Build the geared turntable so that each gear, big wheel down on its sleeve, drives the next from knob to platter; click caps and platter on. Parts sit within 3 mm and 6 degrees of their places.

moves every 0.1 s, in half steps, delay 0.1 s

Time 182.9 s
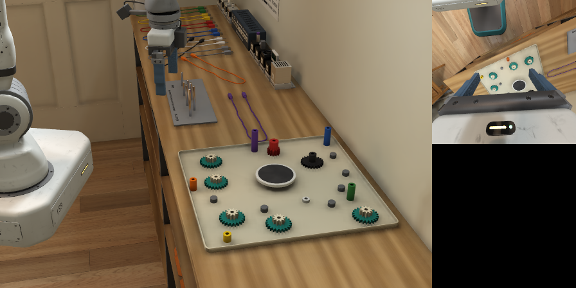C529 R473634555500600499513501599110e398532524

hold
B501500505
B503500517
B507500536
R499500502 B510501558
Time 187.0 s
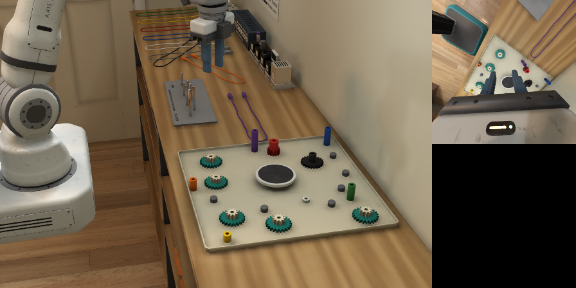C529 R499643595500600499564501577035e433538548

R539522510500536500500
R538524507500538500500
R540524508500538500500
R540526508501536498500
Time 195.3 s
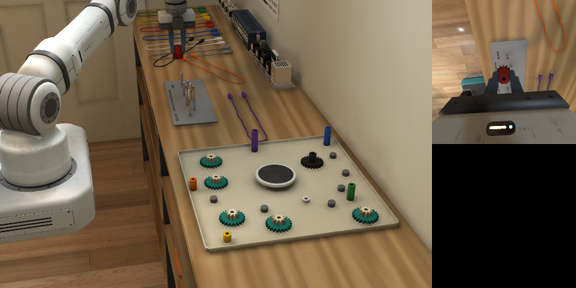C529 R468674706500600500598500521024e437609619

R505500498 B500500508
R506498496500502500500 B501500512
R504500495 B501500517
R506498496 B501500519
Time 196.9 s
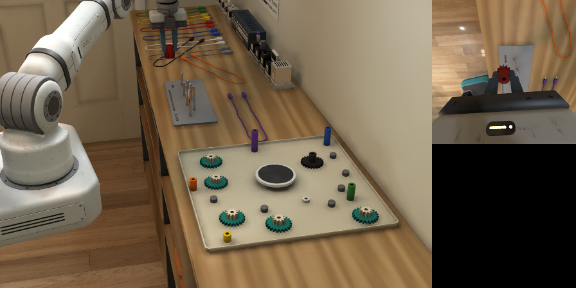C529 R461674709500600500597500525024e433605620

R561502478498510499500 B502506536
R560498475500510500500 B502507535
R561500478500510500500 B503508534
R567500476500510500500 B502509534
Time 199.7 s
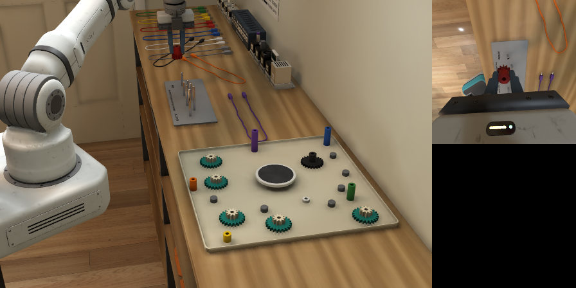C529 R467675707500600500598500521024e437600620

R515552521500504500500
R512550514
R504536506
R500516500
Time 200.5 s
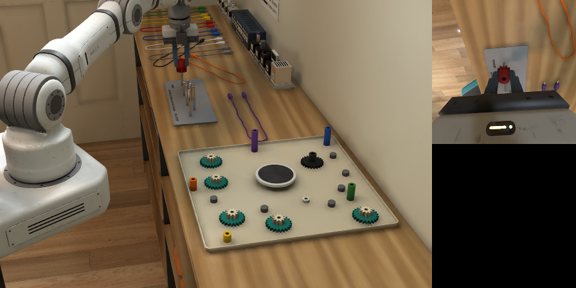C529 R470687711500600500598500519024e439616624

hold
R500500500
R499502502
R500504500
R500506500
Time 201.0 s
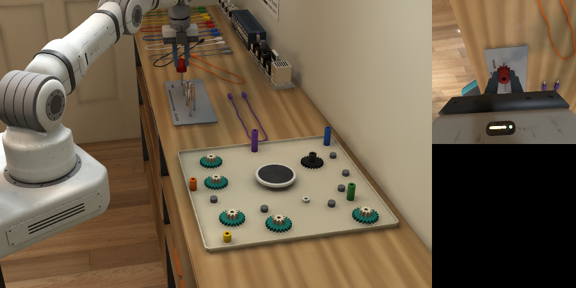C529 R470688711500600500598500519024e439616624

R500506500
R500508500
R500510500
R500510500
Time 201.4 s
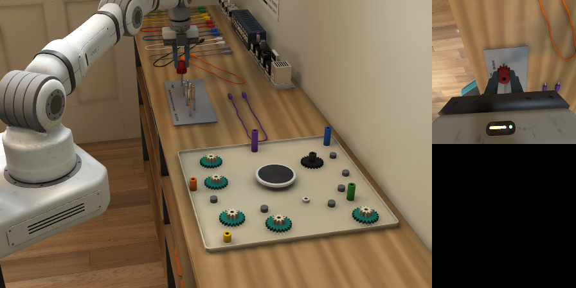C529 R470689711500600500598500519024e439617624

R500506500
hold
hold
hold
R500516500
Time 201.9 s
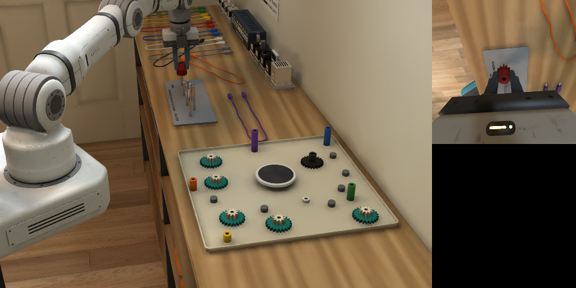C529 R470690711500600500598500519024e439618624

R500534500
R499546497
R500544500
R500534500
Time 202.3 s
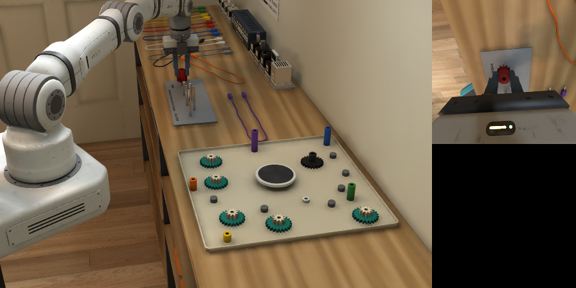C529 R470697711500600500598500519024e439621625

R500524500
hold
hold
R499504497500502500515
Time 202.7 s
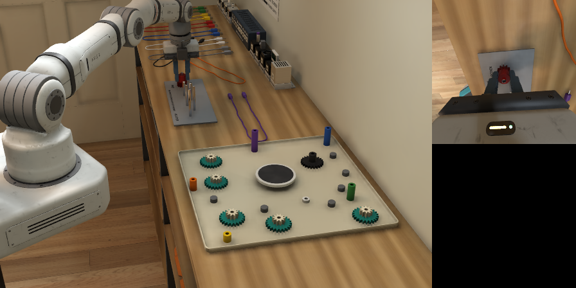C529 R470701711500600500598500519024e439625625

R499504497500502500511
hold
hold
R500500500
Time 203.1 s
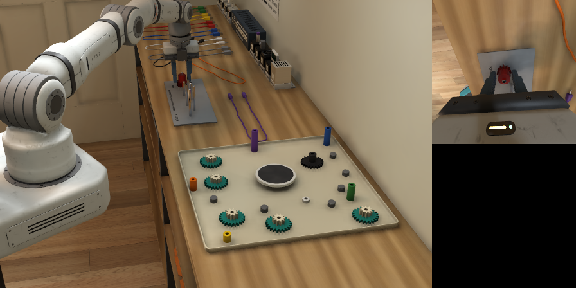C529 R470701711500600500598500518035e439624625

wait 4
R500482500
R500458500
R503424493
R510404482500500500493
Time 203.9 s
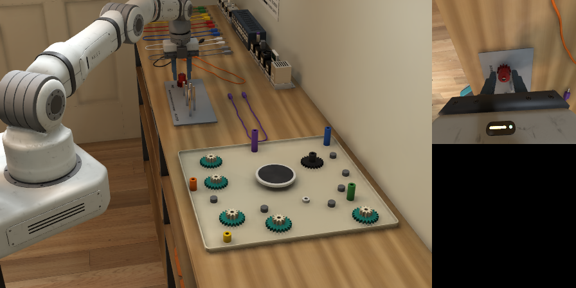C529 R470698711500600500598500518035e439622625

R521400459
R533414438
R541432417
R546450406
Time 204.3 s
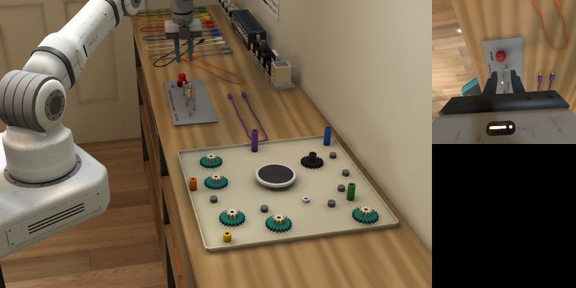C529 R473681705500600500598500518029e441600619

R551464400500498500500
R553474399
R554482397
R552490396
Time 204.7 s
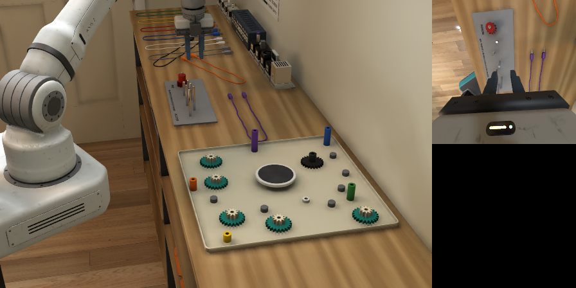C529 R484671684500600501598500519028e445578606

R553494394
R553498394
R555502395
R554504397
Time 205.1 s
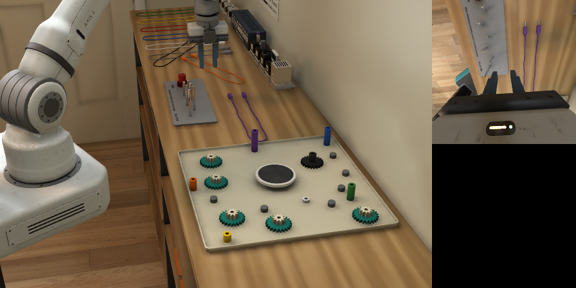C529 R494670662500600501598500519028e449567594

R552506396
R552510396
R553512394498498499500
R555514395
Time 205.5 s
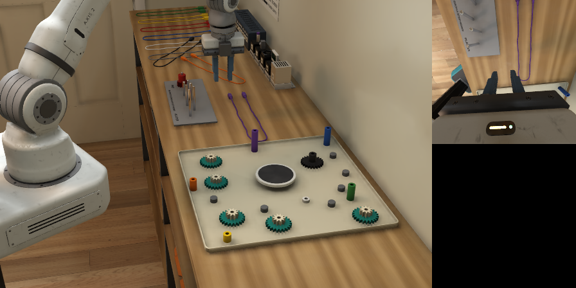C529 R504671644500600501598500519028e454561583

R552514396
R552516396
R552518396
R552520396
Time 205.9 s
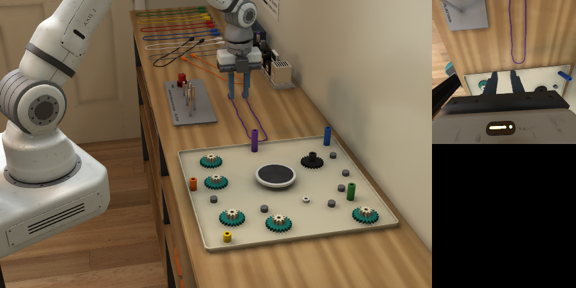C529 R516674620500600500598500520028e459558573

R552522396
R552522396
R552524396
R551526398
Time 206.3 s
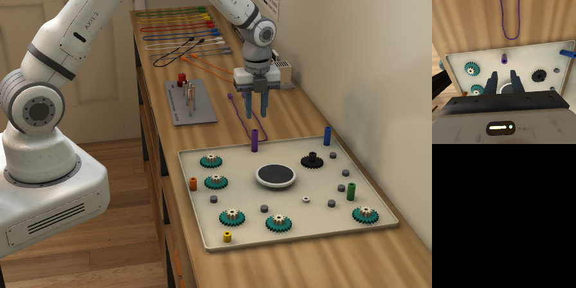C529 R526679599500600501598500520028e466559564

R551528398
R553528399
R551530398498498499500
R551532400
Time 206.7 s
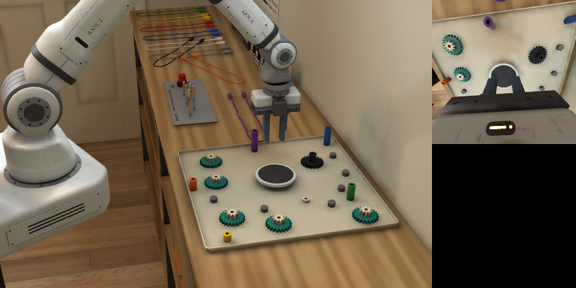C529 R537685578499600501598500520028e474562555

R551534400
R550536402
R546540406
R540542419
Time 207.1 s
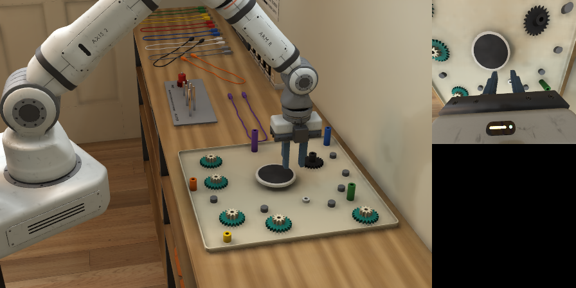C529 R547691558499600500598500521028e482568545

R528536443
R516526468
R505514487
hold
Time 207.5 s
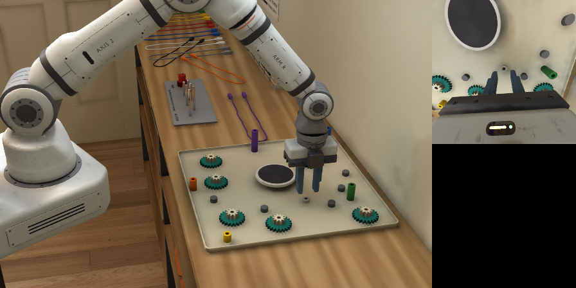C529 R553699545499600500598500521028e488574539

hold
hold
R497514507
R495528511
R496534509
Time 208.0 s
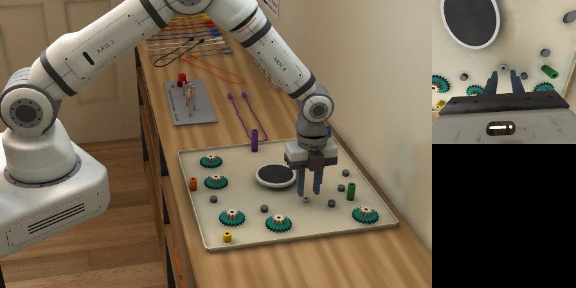C529 R553700545500600500598500521028e489575539

R500526504
R499514502
hold
R500500500
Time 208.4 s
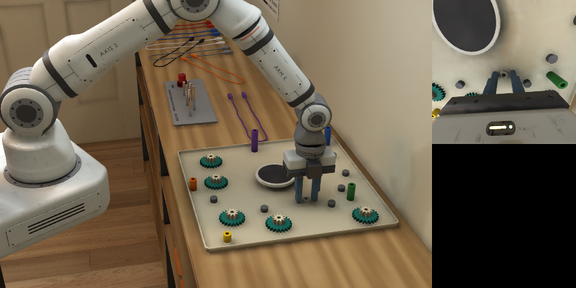C529 R553706546500600500598500521028e491579540

R500500500501500498481
hold
R500498500500500500500
hold
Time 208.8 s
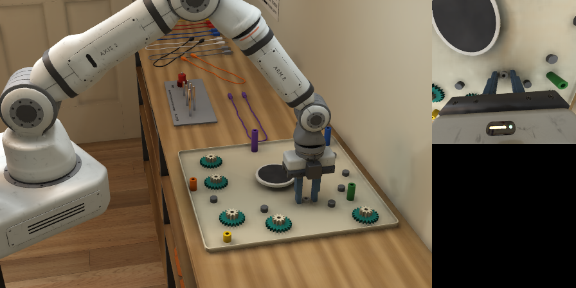C529 R553706546500600500598500521027e491578540

hold
hold
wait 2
R497482503
R494462510
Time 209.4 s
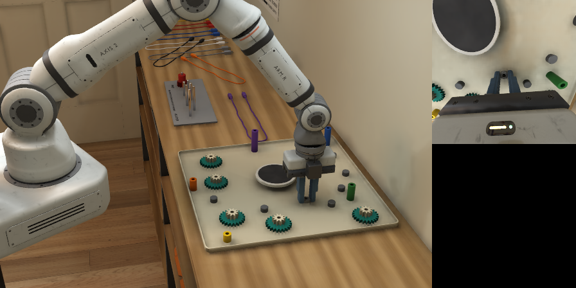C529 R553706546500600500598500521017e491578540

R483440536
R467434562
R456438585
R451448597
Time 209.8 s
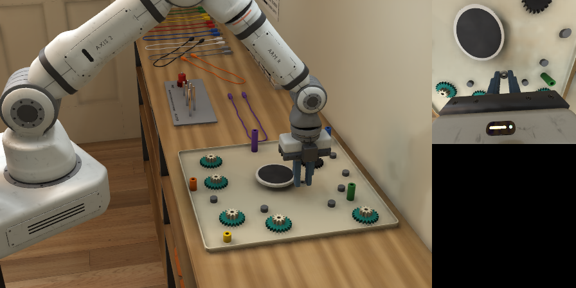C529 R550697551500600500598500521017e485571543

R449458600
R449466602
R448470604
R448472604
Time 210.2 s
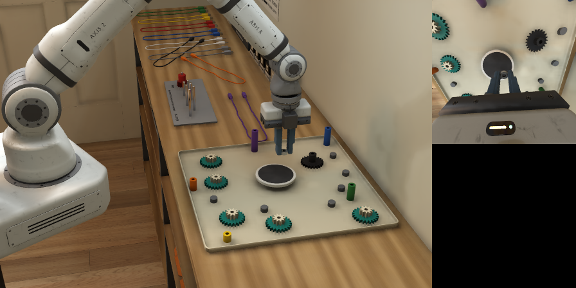C529 R539687573500600500598500521017e476563553

R448476604502502501500
R447478606
R447480606
R447482606
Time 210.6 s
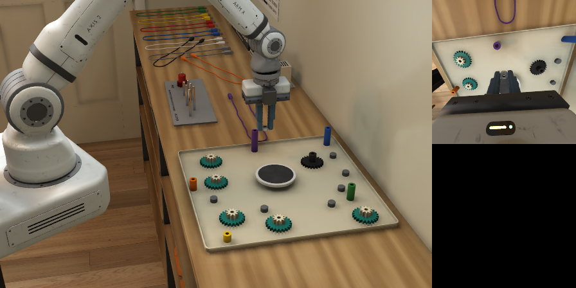C529 R530682591501600500598500520017e468560563

R447484606
R447486606
R447488606
R444492607
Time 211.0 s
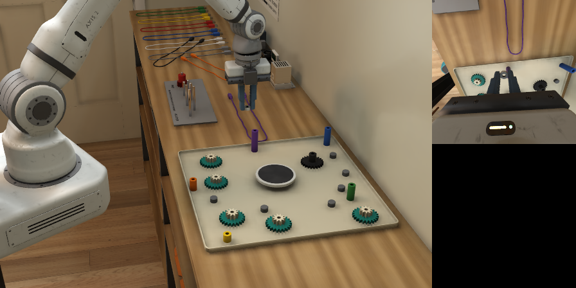C529 R518678616501600500598500520017e462560573

R444492607
R446494608502502501500
R447496606
R447498606
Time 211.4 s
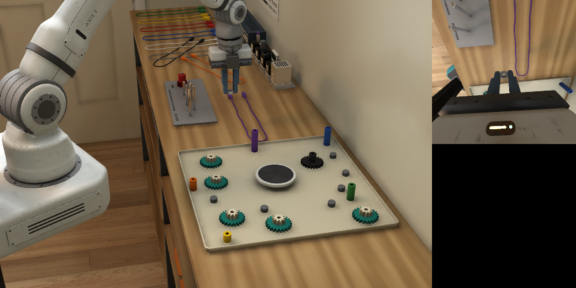C529 R507676638501600500598500520017e456563583

R444500607
R444502607
R447506606
R447508606
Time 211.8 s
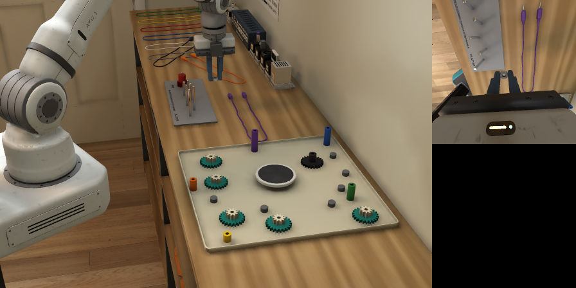C529 R496677659500600500598500519017e451569595

R445514605
R446518603500502500500
R449526602
R450534598
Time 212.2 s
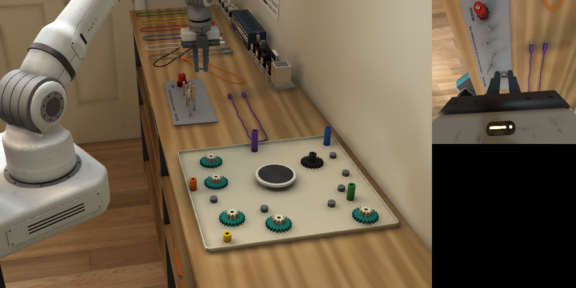C529 R486679681500600500598500519017e446581607

R455548587
R464558571502500501500
R477554545
R489540521
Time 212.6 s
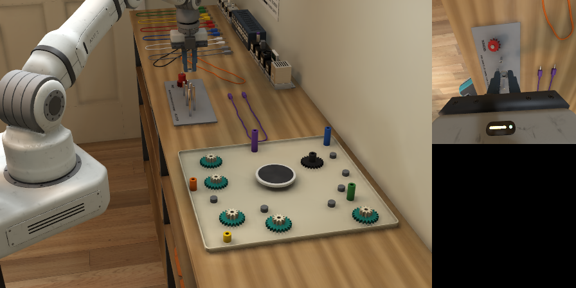C529 R477688699500600499598500518017e443599618

R498518506
hold
hold
R501500498
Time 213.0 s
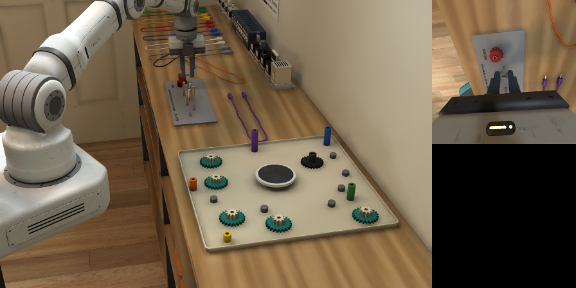C529 R475694702500600500598500518017e442605620

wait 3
R499502497
R499506497
R498508499
R500510500
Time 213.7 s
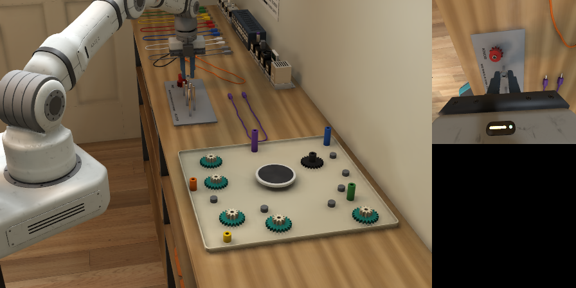C529 R475694701500600500598500518017e442605620

R500512500
R500512500
R500512500
R500512500
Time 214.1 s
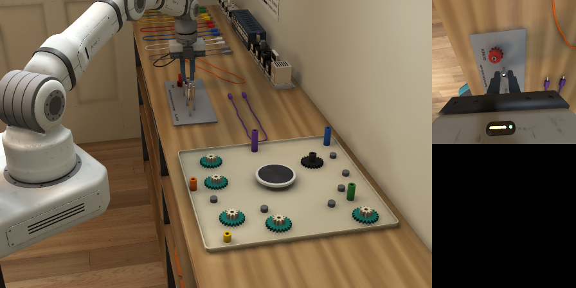C529 R475696701500600500598500518017e443606620

R500510500
R500510500
R500510500
R500512500
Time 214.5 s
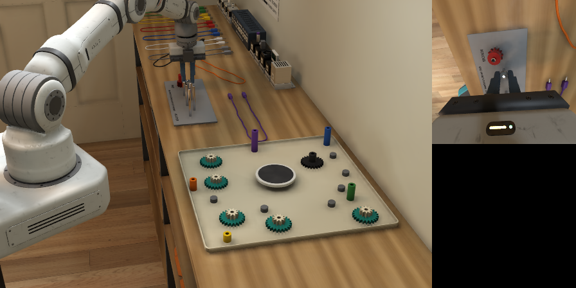C529 R475699702500600500598500518017e443608621

R500512500
R501512498
R501512498
R500512500
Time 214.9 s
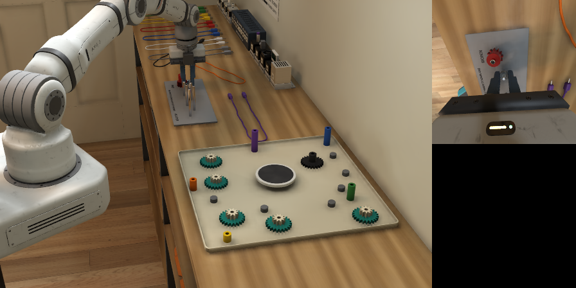C529 R475701701500600500598500518017e443609621

R500512500
R500510500
R500510500
R500508500
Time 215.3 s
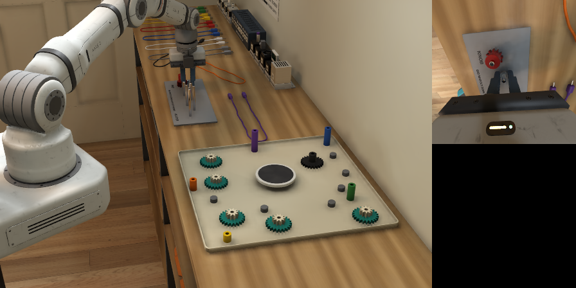C529 R475704701500600500598500518017e443611621

hold
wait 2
R500500500500500500514
R500500500500500500511
hold
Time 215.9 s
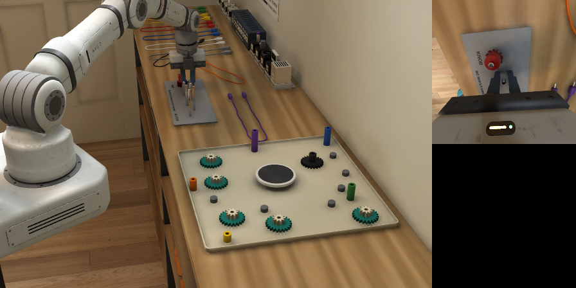C529 R475705702500600500598500518017e443611622

hold
hold
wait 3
R499480497
R500458496
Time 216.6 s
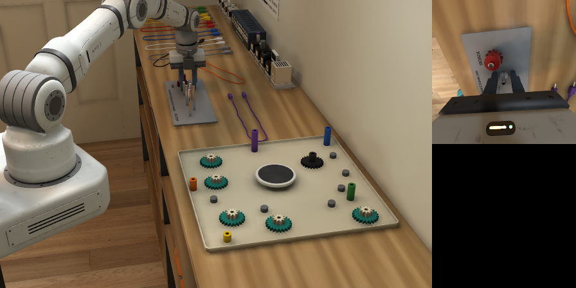C529 R475705702500600500598500518028e443612622

R503424488
R505408472
R509408443
R512428414
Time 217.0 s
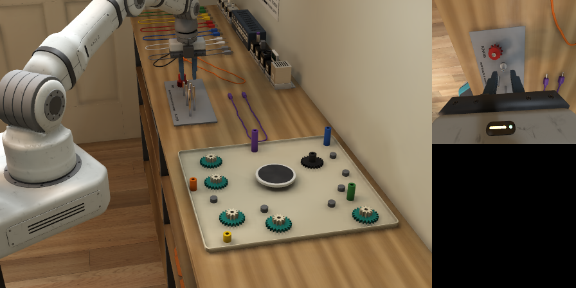C529 R476692699500600500598500518028e443600618

R515446396
R519460388
R520470385
R521476383
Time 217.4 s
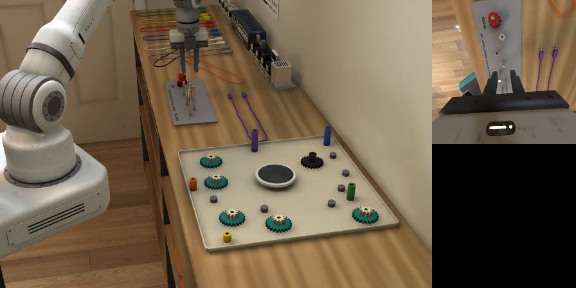C529 R479680680500600501598500518028e443577606

R520480380498498499500
R519484382
R520488380
R522492381
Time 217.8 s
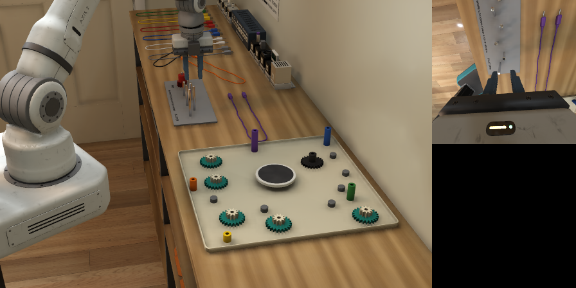C529 R482676655500600500598499519028e444562592

R520494380
R520496380
R520498380
R520500380
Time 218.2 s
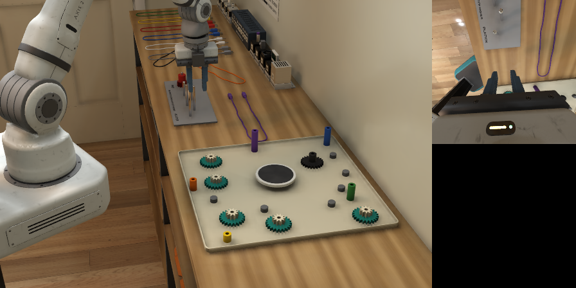C529 R486675631500600501598500519028e444552578

R520500380
R520502380498498499500
R520504380
R520506380
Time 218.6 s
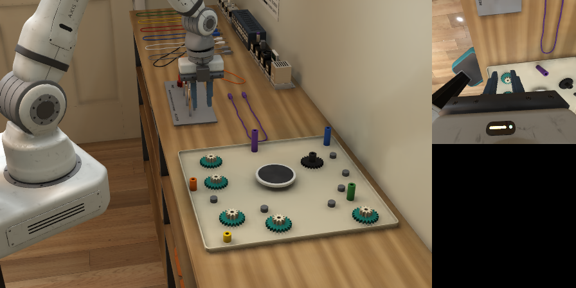C529 R490675607500600501598500519028e445546565

R522508381
R522510381
R520510380
R520512380
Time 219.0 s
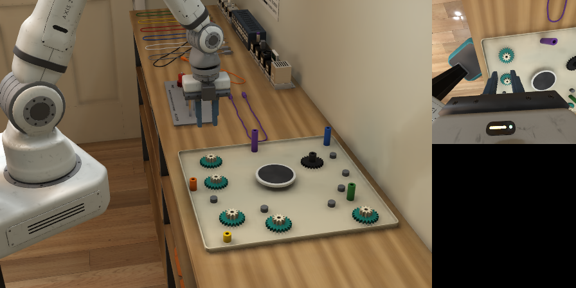C529 R494676582500600501598500520028e446543554

R520514380
R522516381498498499500
R522518381
R521518378
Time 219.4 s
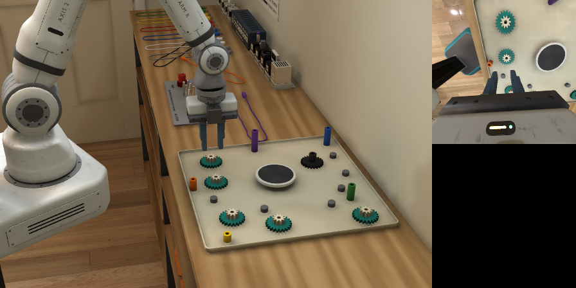C529 R498679558500600501598500520028e450542543

R521522378
R520526380
R521532383
R522536386
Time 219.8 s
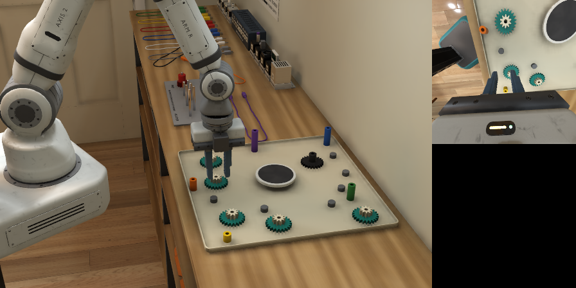C529 R501684534500600501598500521028e455544532

R519542393
R517548407
R511544437
R507536468
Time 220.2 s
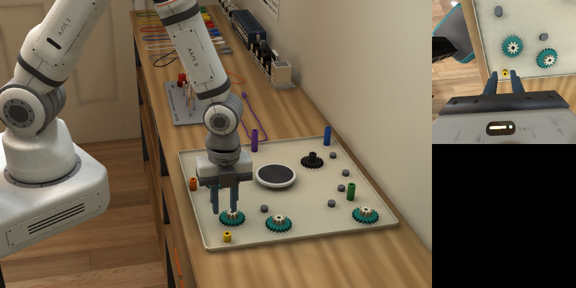C529 R505692513500600501598500521028e464550520

R504520491
hold
hold
R501500498
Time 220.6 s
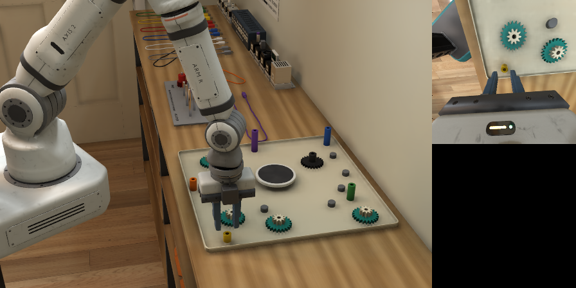C529 R506697509500600500598500521028e468554517

R500502500
R500512500
R501524503
R503534503
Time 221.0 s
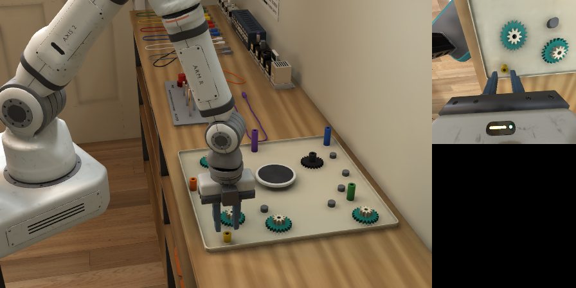C529 R506697509500600500598500521028e468554517

R502538505
R501530503498498499500
R499520502
R500508500500500500500
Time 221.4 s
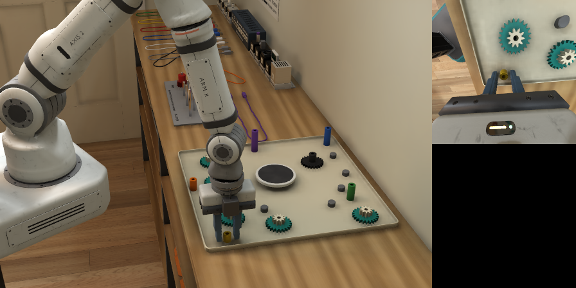C529 R506705510500600500598500522028e474559517

hold
hold
R498500499500500500481
hold
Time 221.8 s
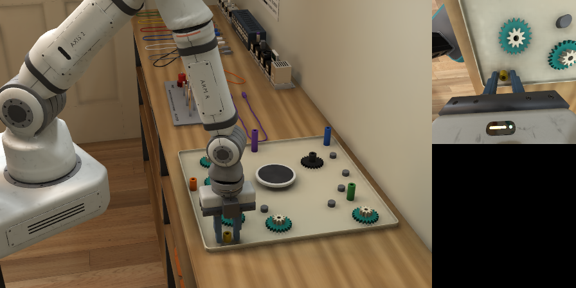C529 R506705510500600500598500521028e474560516

R500500500
hold
hold
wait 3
R498482504
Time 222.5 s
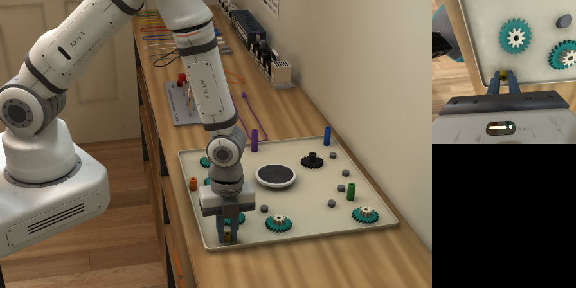C529 R506705510500600500598500521017e474560516

R497462512
R492442540
R488434571
R484438595
